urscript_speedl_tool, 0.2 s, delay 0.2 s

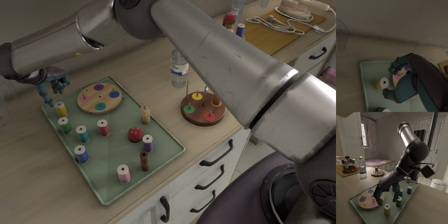R -351 521 566, 1 100 0, 4 0 100, 43, tips 15 18 124, 24 75 125, 6 76 125, -10 40 66, -21 39 60. Base. Camera 613, 1 72 69, 100 -2 0

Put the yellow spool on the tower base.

speedl(in_tool([-0.008, 0.004, 0.088, 0.00, 0.00, 0.00]), a=5)
rq_move(145)
set_thumb([-0.001, 0.013, -0.001])
set_index([0.000, -0.017, -0.003])
set_middle([0.000, -0.013, 0.004])
set_ring([0.000, 0.000, 0.000])
set_little([0.000, 0.000, 0.000])
set_base([0.000, 0.000, 0.00])
